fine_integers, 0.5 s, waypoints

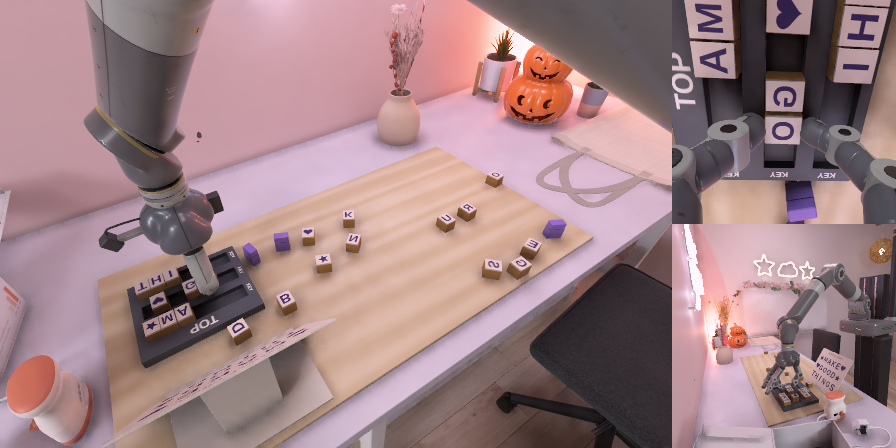R 713 165 52, 4 0 -100, 99 -12 4, 24, tips 0 -26 176, 30 107 169, 0 22 178, -30 108 169. Base. Camera 244 214 510, 61 -44 -66, -62 -78 -5
71268,16453,5198,23265,20668,447,2407,0,-2566,17610,3034,10732,16921,0,2171,17828,-3034,10824,16937,0,0,0

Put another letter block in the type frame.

71585,19029,5080,23280,20685,418,938,0,-2189,17519,3034,10738,16915,0,1569,17660,-3034,10792,16956,5,0,-3
